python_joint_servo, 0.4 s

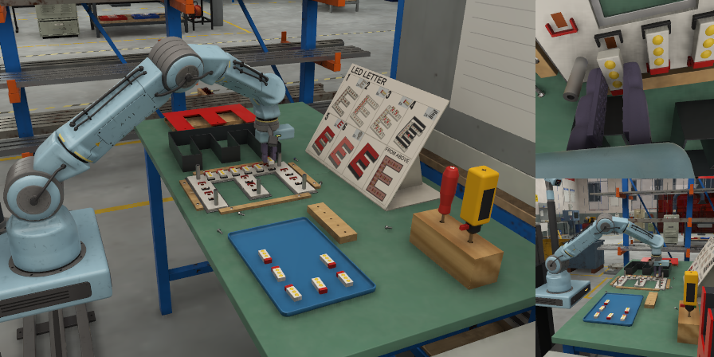R joints 3 49 28 75 -44 72 -82, 662 134 40, 1 0 -100, -100 -1 -1, 14. Torso joints 441. Base. Camera 124 -1144 622, 35 83 -42, 92 -39 1
arm.servo_j([0.047, 0.853, 0.494, 1.312, -0.770, 1.262, -1.426])
arm.gripper.move(0.014)
torso.move(0.441)
base.move(0.000, 0.000, 0.000)

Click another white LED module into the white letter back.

arm.servo_j([0.050, 0.855, 0.492, 1.319, -0.768, 1.247, -1.416])
arm.gripper.move(0.000)
